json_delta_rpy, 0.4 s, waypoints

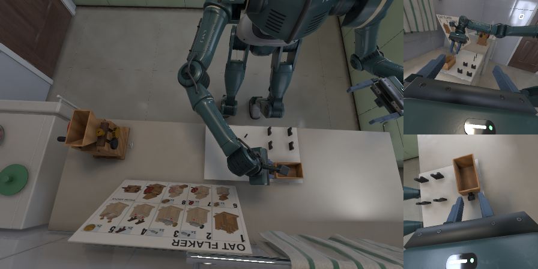R 597 -43 78, -2 61 -79, 100 4 1, 35. L 388 218 190, 35 -93 -7, -93 -34 -10, 110. Base. Camera 680 -258 739, -28 -4 -96, -7 100 -2

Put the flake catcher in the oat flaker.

{"right": {"position": {"x": -1.7, "y": 9.1, "z": -36.9}}, "left": {"position": {"x": 0.1, "y": 0.0, "z": -0.1}}}
